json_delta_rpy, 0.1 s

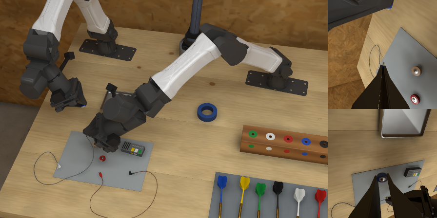R 386 -243 93, 4 45 -89, -36 84 41, 17. L 468 -196 74, 31 -76 -57, -23 52 -82, 3. Camera 1205 297 1172, -61 -21 -76, -29 96 -3

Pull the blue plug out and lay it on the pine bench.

{"right": {"grip": 0.09}, "left": {"position": {"x": -8.6, "y": -0.1, "z": -0.7}, "rotation": {"roll": 3.4, "pitch": 1.4, "yaw": 0.8}, "grip": 0.00}}
